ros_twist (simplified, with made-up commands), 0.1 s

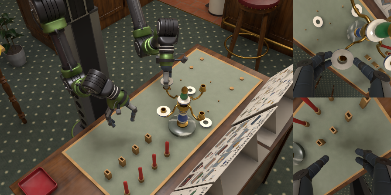R 524 -250 145, 13 -4 -99, -56 -83 -4, 65, tips 0 -42 145, 12 41 146, -12 41 146. L 558 -7 230, 0 3 -100, 62 -78 -3, 49, tips 0 35 145, 12 -31 147, -12 -31 146. Base. Camera 1182 -725 1112, -50 48 -72, 72 70 -4

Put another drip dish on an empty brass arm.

right_twist: {linear: {x: 0.000, y: 0.000, z: 0.000}, angular: {x: 0.00, y: 0.00, z: 0.00}}
right_gripper: {position: 0.065}
right_thumb: {thumb_x: 0.000, thumb_y: 0.000, thumb_z: 0.000}
right_index: {index_x: 0.000, index_y: 0.000, index_z: 0.000}
right_middle: {middle_x: 0.000, middle_y: 0.000, middle_z: 0.000}
left_twist: {linear: {x: -0.003, y: 0.000, z: -0.019}, angular: {x: 0.00, y: 0.00, z: 0.00}}
left_gripper: {position: 0.034}
left_thumb: {thumb_x: 0.000, thumb_y: 0.000, thumb_z: 0.000}
left_index: {index_x: 0.000, index_y: 0.000, index_z: 0.000}
left_middle: {middle_x: 0.000, middle_y: 0.000, middle_z: 0.000}
cmd_vel: {linear: {x: 0.000, y: 0.000}, angular: {z: 0.00}}
